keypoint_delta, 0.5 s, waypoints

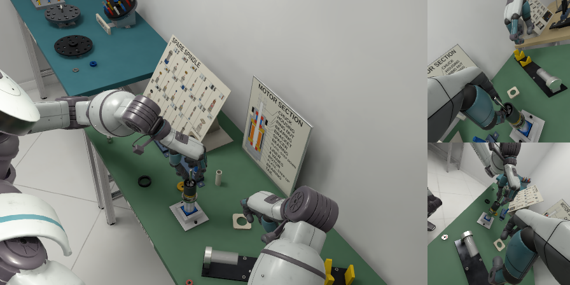R 177 924 612, 0 100 0, -50 -1 87, 27, tips 24 25 133, 25 91 135, 9 54 93. L -6 955 822, 12 99 -2, -99 13 4, 6, tips 21 -39 153, 24 -77 155, 9 -54 92. Base. Camera 1143, 5 70 71, 100 -7 0

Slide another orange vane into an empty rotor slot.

R500500500502500496498500504t500500500i500500500m500500500 L497429506505498500496499501t500500500m500500500 B500500500
